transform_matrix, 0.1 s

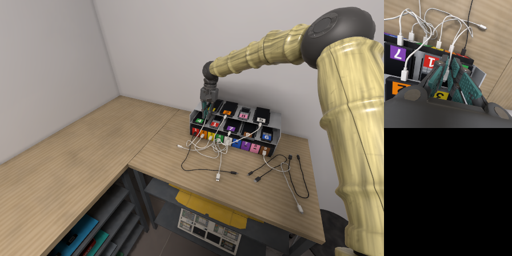R 894 -67 158, -9 4 -100, 39 92 1, 11. Base. Head 1 38. Camera 138 1 648, 79 1 -61, 2 -100 0
matrix: -0.915 0.394 -0.085 0.894 0.391 0.919 0.045 -0.067 0.096 0.008 -0.995 0.158; gripper: 0.011
base: 0.000 0.000 0.000
head: 0.018 0.657

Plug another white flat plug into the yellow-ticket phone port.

matrix: -0.919 0.388 -0.078 0.906 0.385 0.922 0.043 -0.072 0.088 0.009 -0.996 0.155; gripper: 0.000
